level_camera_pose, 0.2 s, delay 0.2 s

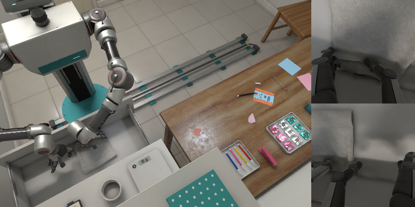R -480 1197 331, 11 99 4, -78 11 -61, 83, tips 0 -11 145, 23 100 132, 0 89 139, -23 99 132. L -366 1238 429, 7 100 6, -77 9 -64, 69, tips 0 10 143, 23 -76 146, 0 -76 146, -23 -76 146. Base. Camera 1857, 1 87 49, 100 -1 0
R380799333511599504422511439083t500500500i500500500m500500500r500500500 L409810357507600506423509436069t500500500i500500500m500500500r500500500 B500500500

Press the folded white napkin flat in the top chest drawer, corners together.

Ri500503498r500500501 L409810358501600501423501436071t500502501i500501500
